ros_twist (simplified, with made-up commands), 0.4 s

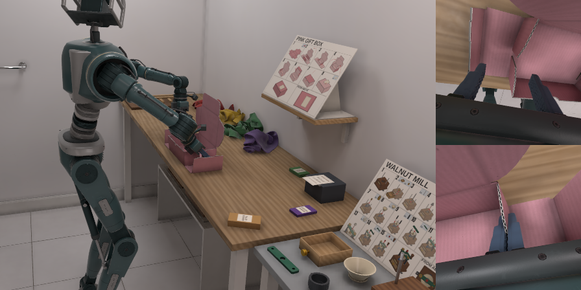R 492 -111 836, 70 1 -72, 1 -100 -1, 2. L 452 147 913, -2 -15 -99, -1 -99 15, 69. Base. Camera -277 -1863 1586, 40 85 -34, 91 -40 6

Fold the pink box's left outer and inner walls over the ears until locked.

right_twist: {linear: {x: 0.000, y: 0.000, z: 0.000}, angular: {x: 0.00, y: 0.00, z: 0.00}}
right_gripper: {position: 0.000}
left_twist: {linear: {x: 0.016, y: 0.041, z: 0.010}, angular: {x: -0.21, y: -0.31, z: 0.00}}
left_gripper: {position: 0.110}
cmd_vel: {linear: {x: 0.000, y: 0.000}, angular: {z: 0.000}}
